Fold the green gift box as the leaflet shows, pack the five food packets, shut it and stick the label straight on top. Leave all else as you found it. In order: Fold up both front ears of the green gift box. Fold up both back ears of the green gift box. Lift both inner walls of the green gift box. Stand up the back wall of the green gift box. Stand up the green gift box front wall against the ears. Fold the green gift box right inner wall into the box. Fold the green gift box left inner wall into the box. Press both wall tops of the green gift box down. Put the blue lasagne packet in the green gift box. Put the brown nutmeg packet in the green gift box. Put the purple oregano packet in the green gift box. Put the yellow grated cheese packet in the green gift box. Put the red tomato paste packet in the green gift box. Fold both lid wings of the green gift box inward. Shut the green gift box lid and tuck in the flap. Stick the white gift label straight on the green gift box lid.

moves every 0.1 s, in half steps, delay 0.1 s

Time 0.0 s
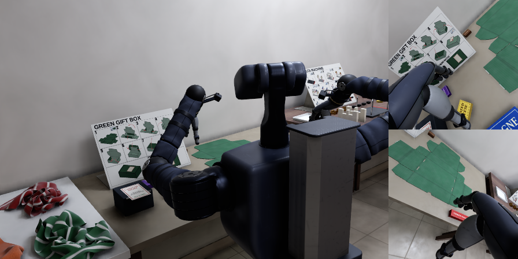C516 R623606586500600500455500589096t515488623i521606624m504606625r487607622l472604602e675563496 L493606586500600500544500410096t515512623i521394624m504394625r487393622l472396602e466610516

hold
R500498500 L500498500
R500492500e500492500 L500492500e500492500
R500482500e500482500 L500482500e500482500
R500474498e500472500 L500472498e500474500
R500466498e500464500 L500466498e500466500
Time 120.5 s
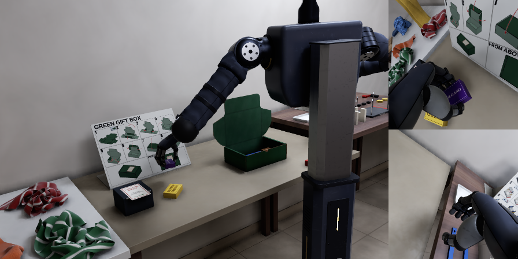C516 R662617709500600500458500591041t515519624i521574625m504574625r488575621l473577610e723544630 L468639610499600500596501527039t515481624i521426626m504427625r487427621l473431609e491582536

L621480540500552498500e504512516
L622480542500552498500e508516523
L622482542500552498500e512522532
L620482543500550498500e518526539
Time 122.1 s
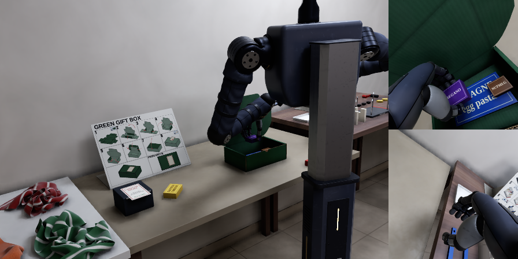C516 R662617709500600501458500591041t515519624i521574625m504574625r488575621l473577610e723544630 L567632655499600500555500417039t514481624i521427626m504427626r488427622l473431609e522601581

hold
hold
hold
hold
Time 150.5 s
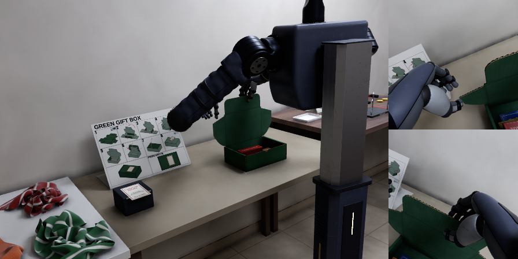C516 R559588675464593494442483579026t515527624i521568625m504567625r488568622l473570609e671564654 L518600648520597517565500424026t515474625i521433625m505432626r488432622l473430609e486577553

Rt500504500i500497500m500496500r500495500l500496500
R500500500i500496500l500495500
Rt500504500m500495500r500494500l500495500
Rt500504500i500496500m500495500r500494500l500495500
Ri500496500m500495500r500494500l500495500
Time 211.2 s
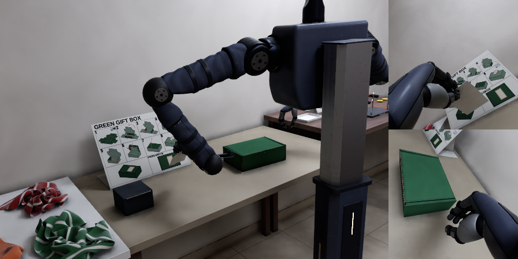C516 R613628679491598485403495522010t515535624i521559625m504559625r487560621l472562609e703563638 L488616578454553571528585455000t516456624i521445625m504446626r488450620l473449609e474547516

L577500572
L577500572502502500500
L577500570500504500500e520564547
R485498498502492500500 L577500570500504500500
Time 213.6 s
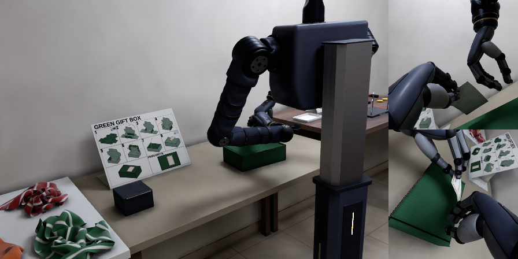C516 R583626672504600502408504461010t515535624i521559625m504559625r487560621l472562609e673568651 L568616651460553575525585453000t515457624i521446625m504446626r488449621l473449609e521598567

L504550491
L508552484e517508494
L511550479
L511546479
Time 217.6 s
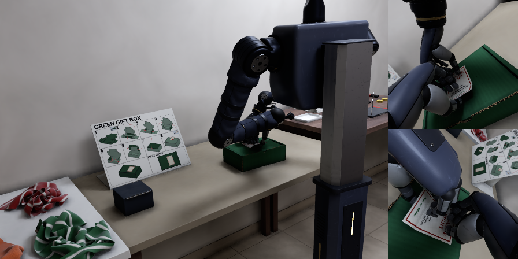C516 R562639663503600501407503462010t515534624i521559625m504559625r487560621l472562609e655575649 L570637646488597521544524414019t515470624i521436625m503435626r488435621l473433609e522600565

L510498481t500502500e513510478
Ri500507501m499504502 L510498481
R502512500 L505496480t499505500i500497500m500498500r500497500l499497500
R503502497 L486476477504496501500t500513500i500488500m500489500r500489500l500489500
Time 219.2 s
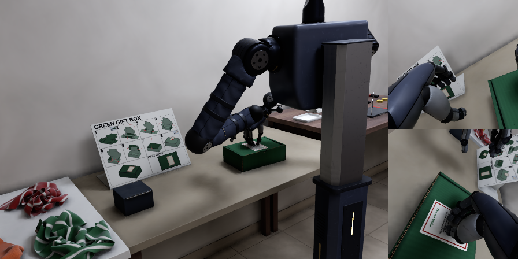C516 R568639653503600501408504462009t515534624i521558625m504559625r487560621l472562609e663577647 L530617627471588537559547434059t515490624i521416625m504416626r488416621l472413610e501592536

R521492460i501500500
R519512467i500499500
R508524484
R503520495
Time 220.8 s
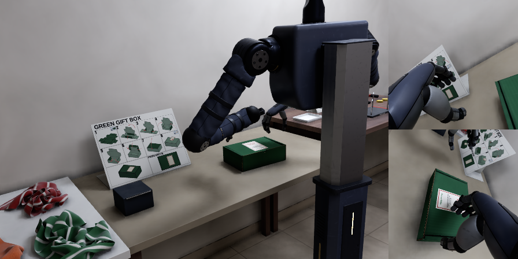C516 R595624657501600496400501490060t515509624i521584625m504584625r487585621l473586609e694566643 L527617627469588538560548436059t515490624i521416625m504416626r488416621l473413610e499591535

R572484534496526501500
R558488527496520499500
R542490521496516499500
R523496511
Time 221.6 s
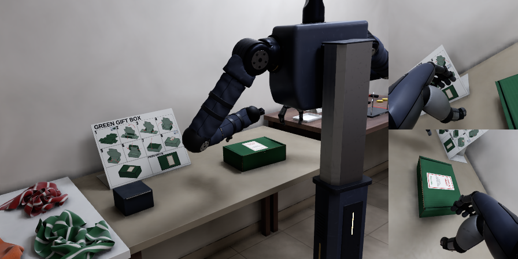C516 R614619665499600491401500513060t515509624i521584625m504584625r487585621l473587609e709556636 L527617627469588538560548436059t515490624i521416625m504416626r488416621l473413610e499591535

hold
L502500500
hold
hold
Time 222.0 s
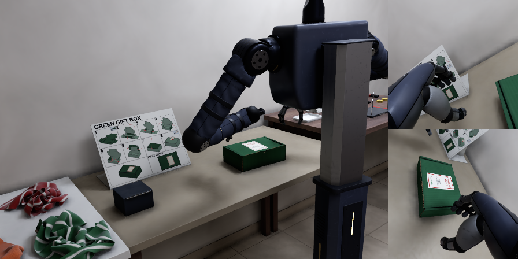C516 R614619665499600491401500513060t515509624i521584625m504584625r487585621l473587609e709556636 L527617627469587538560548436059t515490624i521416625m504416626r488416621l473413610e500591535

hold
hold
hold
hold
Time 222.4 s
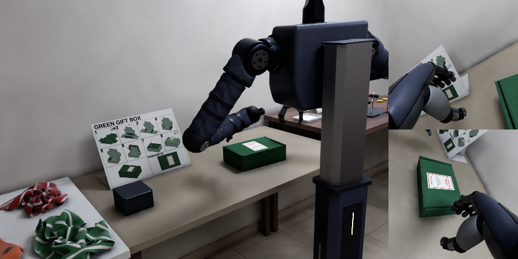C516 R614619665499600491401500513060t515509624i521584625m504584625r487585621l473587609e709556636 L527617627469588538560548436059t515490624i521416625m504416626r488416621l473413610e500591535

done
